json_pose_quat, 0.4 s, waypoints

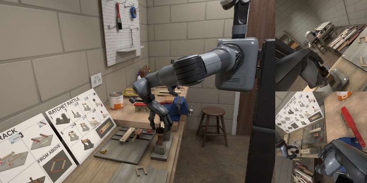R 367 31 210, -60 74 -29, 64 23 -73, 23, tips 17 27 123, 25 67 125, 6 67 124, -14 67 121. L 322 367 110, -3 2 -100, 100 -1 -3, 47, tips 17 -15 124, 26 -78 125, 6 -79 125, -13 -40 66. Base. Camera -35 1103 538, 52 -81 -28, -85 -53 -5
{"right": {"position": [0.367, 0.031, 0.210], "rotation": [0.595, -0.620, -0.512, -0.007], "gripper": 0.023, "thumb": [0.017, 0.027, 0.123], "index": [0.025, 0.067, 0.125], "middle": [0.006, 0.067, 0.124], "ring": [-0.014, 0.067, 0.121]}, "left": {"position": [0.322, 0.367, 0.110], "rotation": [0.018, -0.712, -0.702, 0.002], "gripper": 0.047, "thumb": [0.017, -0.015, 0.124], "index": [0.026, -0.078, 0.125], "middle": [0.006, -0.079, 0.125], "ring": [-0.013, -0.040, 0.066]}, "base": [0.000, 0.000, 0.000]}

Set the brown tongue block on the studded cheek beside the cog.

{"right": {"gripper": 0.024, "thumb": [0.017, 0.028, 0.123], "ring": [-0.015, 0.068, 0.121]}, "left": {"position": [0.333, 0.360, 0.140], "rotation": [0.018, -0.709, -0.705, 0.002], "thumb": [0.016, -0.015, 0.124], "middle": [0.006, -0.078, 0.125]}}
